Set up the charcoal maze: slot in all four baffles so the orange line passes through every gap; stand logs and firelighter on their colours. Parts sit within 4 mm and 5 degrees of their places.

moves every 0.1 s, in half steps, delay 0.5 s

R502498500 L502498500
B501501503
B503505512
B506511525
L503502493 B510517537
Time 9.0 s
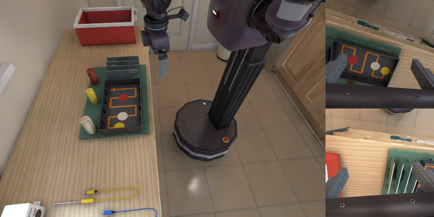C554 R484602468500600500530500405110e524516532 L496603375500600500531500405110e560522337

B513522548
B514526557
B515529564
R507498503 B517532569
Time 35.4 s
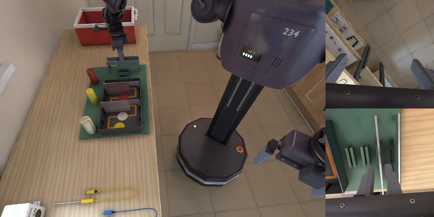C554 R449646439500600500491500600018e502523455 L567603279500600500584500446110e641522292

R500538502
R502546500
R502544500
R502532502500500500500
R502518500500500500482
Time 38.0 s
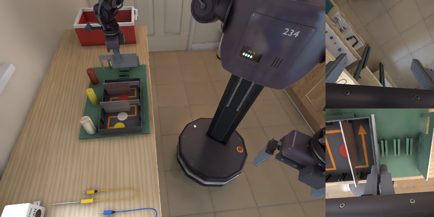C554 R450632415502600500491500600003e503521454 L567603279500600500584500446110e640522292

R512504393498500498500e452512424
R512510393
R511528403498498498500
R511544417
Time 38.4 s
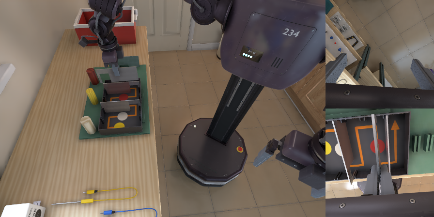C554 R453631391503600501491499600003e491527447 L567603279500600500584500446110e641522292

R508548446
R505540477498500500500
R503522493
R502508500
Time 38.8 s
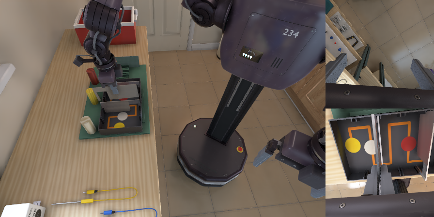C554 R455634367505600501492500600003e480530432 L567603279500600500584500446110e641522292

R502500502
hold
hold
hold
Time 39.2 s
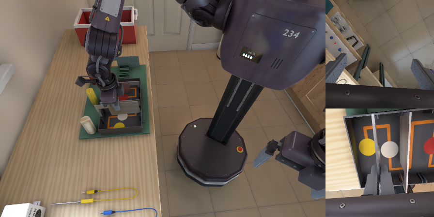C554 R456644358506600501491500600003e475533418 L567603279500600500584500446110e641522292

R502500500
R502504500
R500504500
R498504500
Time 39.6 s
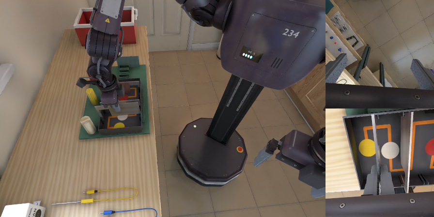C554 R456645358505600500491500600003e474534418 L567603279500600500584500446110e641522292

R500506500
R502510502500498502500
R504518501501498504500
R506526501499500506500
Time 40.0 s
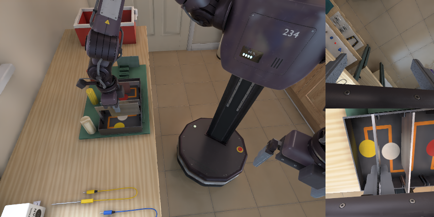C554 R456646357505600500491500600003e474534417 L567603279500600500584500446110e641522292

R506530501499500506500
R506530501499500504500
R504522501
R504512501
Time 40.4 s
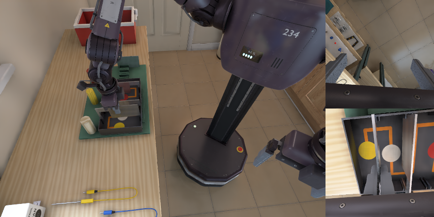C554 R455649357504600501490500600003e474535416 L567603279500600500584500446110e641522292

R502504502
hold
hold
hold
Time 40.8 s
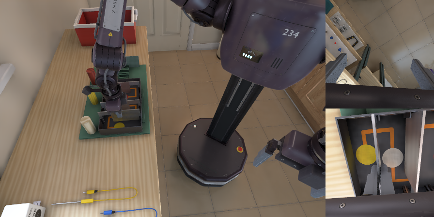C554 R456656357501600500491500600003e472538414 L567603279500600500584500446110e641522292

R502500502500500500515
hold
hold
hold
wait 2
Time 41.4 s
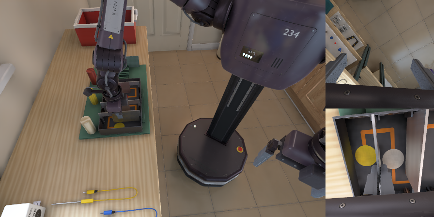C554 R456657357500600500491500600003e472539413 L567603279500600500584500446110e641522292

R504484501
R502460502
R502444502
R503442504
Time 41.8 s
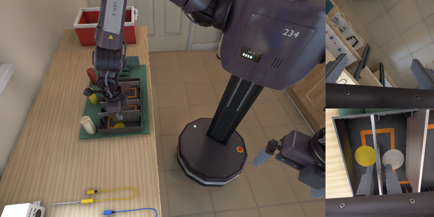C554 R456658357501600500491500600018e472539413 L567603279500600500584500446110e641522292

R501454520
R497470547
R496484576
R492490594
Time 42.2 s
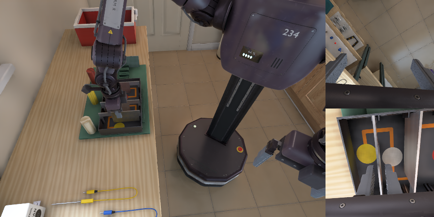C554 R456652357500600500491500600018e473537415 L567603279500600500584500446110e641522292

R492494604e528500577
R494494606e540484565
R494494606502500502500e546472552
R494496608e549466541
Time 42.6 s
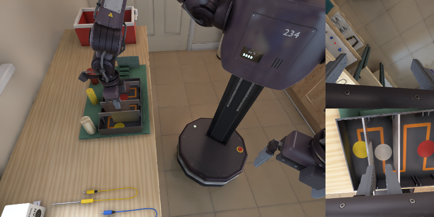C554 R455644364500600500491500600018e475534423 L567603279500600500584500446110e641522292

R494498608e547464531
R494500608
R492500606
R492500606
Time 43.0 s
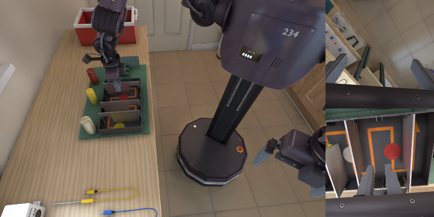C554 R453643387500600499491501600018e482533441 L567603280500600500584500446110e641522292

R492500606
R494500606
R493502600
R494504592
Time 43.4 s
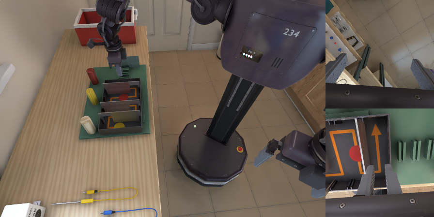C554 R451643410500600500491500600018e494526449 L567603279500600500584500446110e641522292

R495506574
R499508547
R502506524
R502504512
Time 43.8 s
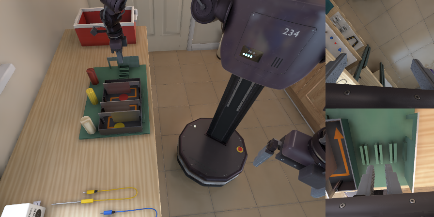C554 R449643434500600500491500600018e501521453 L567603279500600500584500446110e641522292

hold
hold
hold
R502518502
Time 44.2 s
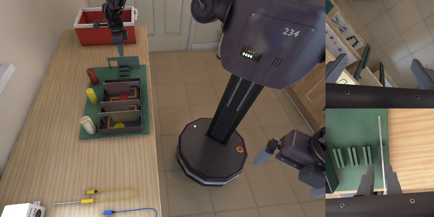C554 R448645447500600500491500600018e503521454 L567603280500600500584500446110e641522292

R502538502
R502548502
R502546500
R504532499
R504516501500500502482
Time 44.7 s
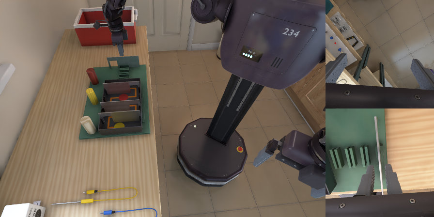C554 R448646448500600500491500600018e503522454 L567603279500600500584500446110e641522292

R504506501
R504504499
hold
hold
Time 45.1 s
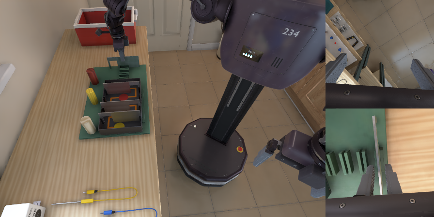C554 R447654448500600500491500600018e497527455 L567603279500600500584500446110e641522292

hold
hold
hold
hold
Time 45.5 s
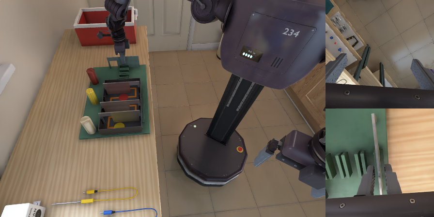C554 R448658448500600500491500600010e496529456 L567603279500600500584500446110e641522292

hold
R500474500
R502446500
R504420499
R507404491
R508410462500500498500
R508432434e524482496
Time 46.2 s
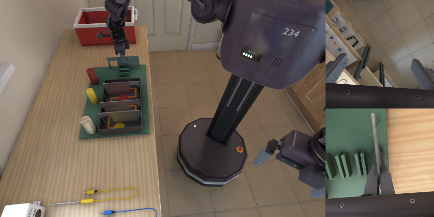C554 R448659448500600500491500600003e496529456 L567603279500600500584500446110e641522292

R509456414499500496500e507514519
R509472403e489526522
R511484401e472522504
R513490401500500498500
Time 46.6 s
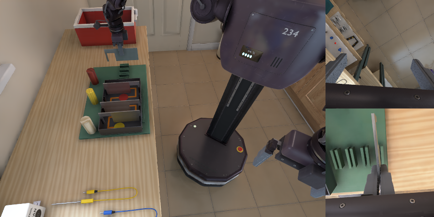C554 R448643447499600500491500600003e504520454 L567603279500600500584500446110e641522292

R515496399
R512502397500500498500
R513510399499500496500
R512520405
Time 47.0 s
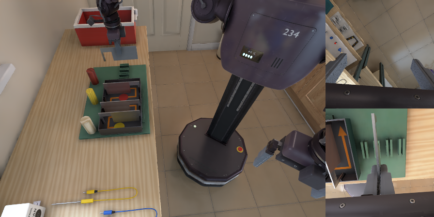C554 R449632429502600500491500600003e507520456 L567603279500600500584500446110e640522292

R509534416
R509544430498500498500
R509542456
R505532481
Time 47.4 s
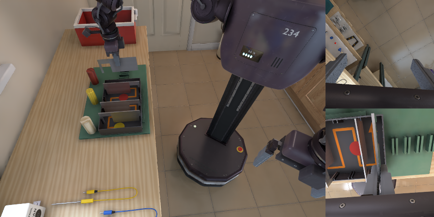C554 R451632407503600501491500600003e497524452 L567603279500600500584500446110e641522292

R503518495
R504508501
hold
hold
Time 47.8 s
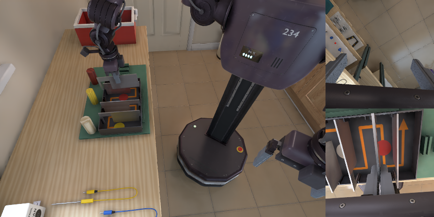C554 R453640388505600500491500600003e484534445 L567603279500600500584500446110e641522292

hold
R502500500
R502504500502500500500
R500506502
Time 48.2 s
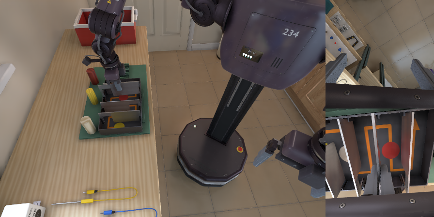C554 R453645385505600500491501600003e480538443 L567603280500600500584500446110e641522292

R498504502
R500506500
R502510500498500502500
R504518501499500504500
R506524501499500506500
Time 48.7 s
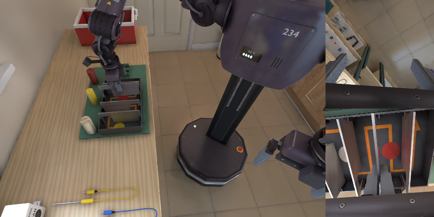C554 R453646385505600500491500600003e480539443 L567603279500600500584500446110e641522292

R507530503499500506500
R507532503499500506500
R504524501
R502512502e493510491
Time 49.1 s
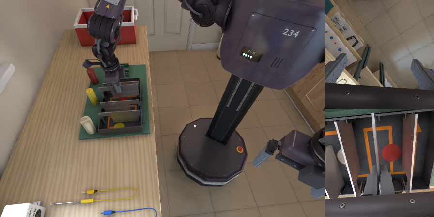C554 R453649385505600500491500600003e479540442 L567603279500600500584500446110e641522292

hold
R504500501
hold
hold
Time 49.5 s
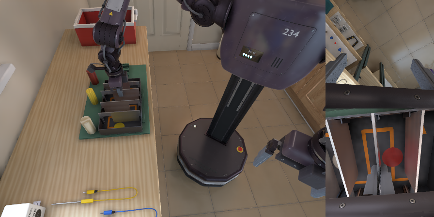C554 R454656385500600500491500600003e477544443 L567603279500600500584500446110e641522292

R504502501500500500515
hold
hold
hold
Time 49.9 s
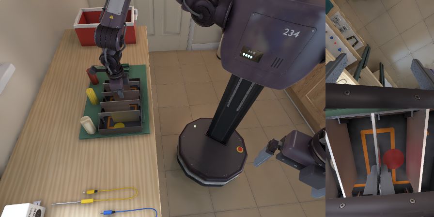C554 R453658385500600500491500600003e477544442 L567603279500600500584500446110e641522292

hold
hold
R502482502
R502456502
R501436504500502500500
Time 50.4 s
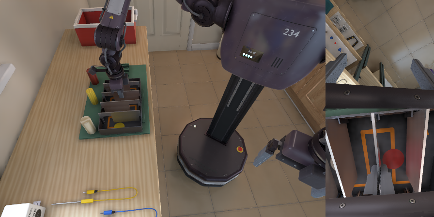C554 R453658385500600500491500600005e477545442 L567603279500600500584500446110e641522292

R497428509500504500500
R481438521500512500534
R455458539500526500500
R437476552500536500500
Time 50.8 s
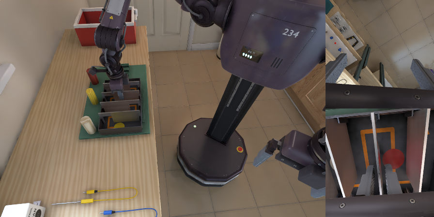C554 R453657385500600500491500600018e477544442 L567603279500600500584500446110e641522292

R434488555500538500500
R434492557500538500500
R434496557502538500500
R436498556502536500500
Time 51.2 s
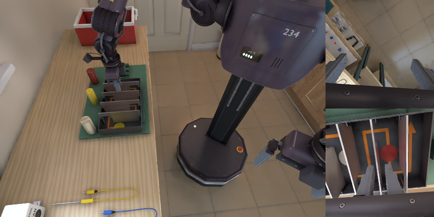C554 R451643387500600500495500600018e483535444 L567603279500600500584500446110e641522292

R436500555500536500500
R436502555500538502500
R438504554500536502500
R450506544500530500500
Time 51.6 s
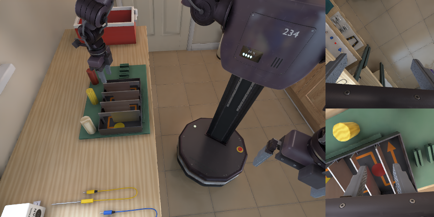C554 R436640399500600499524501597051e484535447 L567603280500600500584500446110e641522292

R466508530500520500500
R484506517502512502500
R497504509
R502500502
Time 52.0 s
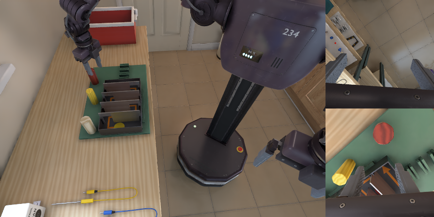C554 R421640411500600500550500586052e481539446 L567603279500600500584500446110e641522292

hold
R502498502
hold
hold
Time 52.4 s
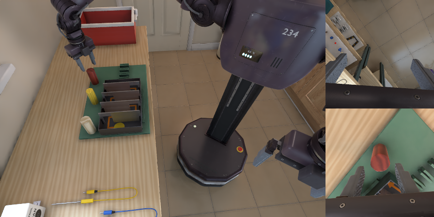C554 R412642418501600500564499577052e478544444 L567603279500600500584500446110e641522292

R506518501498500500500
R507538503
R505548503
R502546502
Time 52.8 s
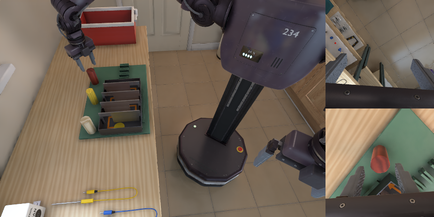C554 R412643418500600501564499576052e478544444 L567603279500600500584500446110e641522292

R504534501
R504518501500500502460
R504506499500500502460
R504500501500500500460
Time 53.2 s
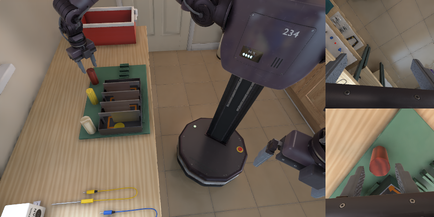C554 R413647418500600500564500576052e477546444 L567603279500600500584500446110e641522292

hold
R504498501
R504498501500500500460
R504498501500500500490
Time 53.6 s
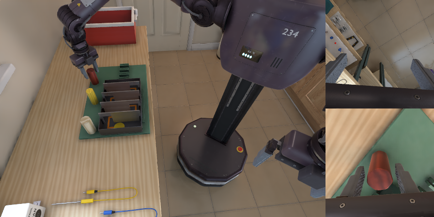C554 R412655419500600500564500576052e476551444 L567603279500600500584500446110e641522292

R504498501500500500490
R504498501500500500490
hold
hold
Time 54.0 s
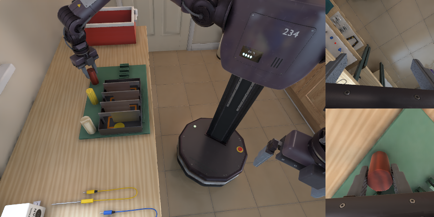C554 R412656419500600500564500576037e475552444 L567603279500600500584500446110e641522292

hold
hold
hold
hold
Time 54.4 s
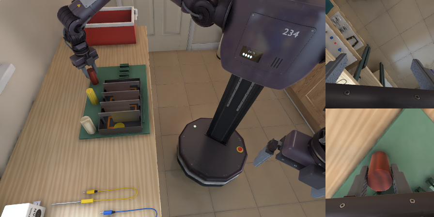C554 R412656419500600500564500576037e475552444 L567603279500600500584500446110e641522292

R506474499
R510446498500502500500e512462498
R519422491500508502500
R534410483500516500500
R548418472500524500500
R560440466500532500500
R565462464500534500500
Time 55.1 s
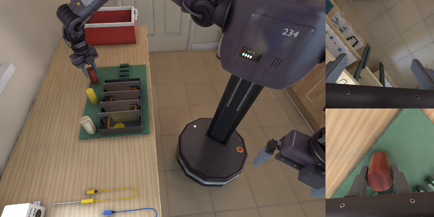C554 R412654418501600500565500576037e476551444 L567603279500600500584500446110e641522292

R567476461500534498500
R567488459500536498500
R567496459500536500500
R567498459500536500500
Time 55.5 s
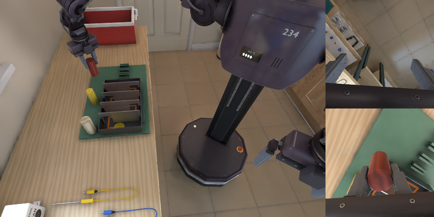C554 R420635413499600500575500566037e482539447 L567603279500600500584500446110e641522292

R565498460498536500500e504496501
R563502460498534500500e503488493
R559504465500530498500e495500495
R545504475500522498500e491510497
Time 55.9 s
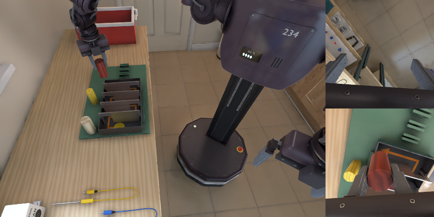C554 R434631404500600500590500543037e487537452 L567603279500600500584500446110e641522292

R526504486500514500500
R513504494500508500500
R508502499
hold
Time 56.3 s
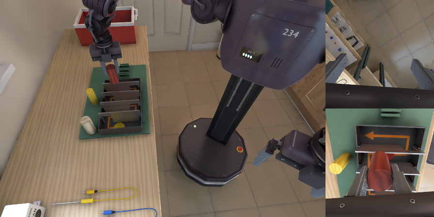C554 R448632396499600500598501518037e488536453 L567603279500600500584500446110e641522292

hold
hold
R502518502
R500540502
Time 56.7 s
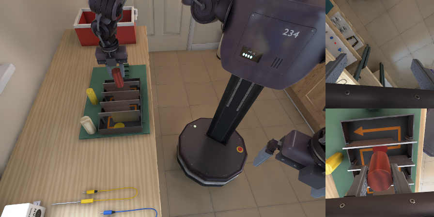C554 R453633392500600500600500509037e487538453 L567603279500600500584500446110e641522292

R500558500
R502566500
R504564501
R504552501
R502534502
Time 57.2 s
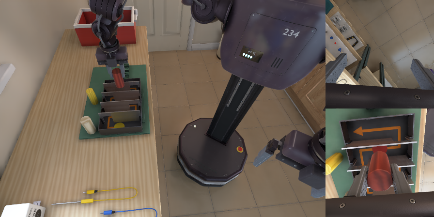C554 R453635392500600500600500509037e487539453 L567603279500600500584500446110e641522292

R502518502
R504508501
R504504501500500500515
hold
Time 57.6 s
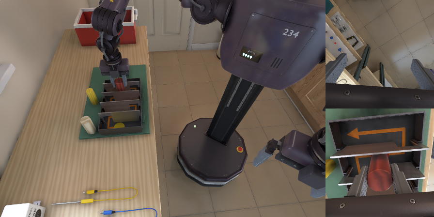C554 R453649392500600500600500509037e482545451 L567603279500600500584500446110e641522292

hold
hold
hold
hold
